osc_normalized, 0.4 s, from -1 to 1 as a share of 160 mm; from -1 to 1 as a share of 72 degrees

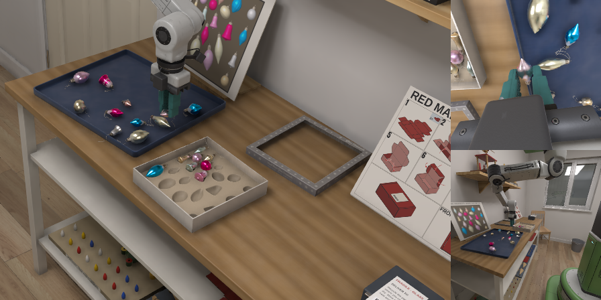R 683 -95 92, 0 0 -100, -12 99 0, 22. Base. Camera -292 -1285 1087, 57 57 -59, 74 -66 9

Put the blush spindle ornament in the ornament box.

[-0.323, -0.595, -0.008, 0.003, -0.003, -0.046, 0.58, 0.000, 0.000, 0.000]
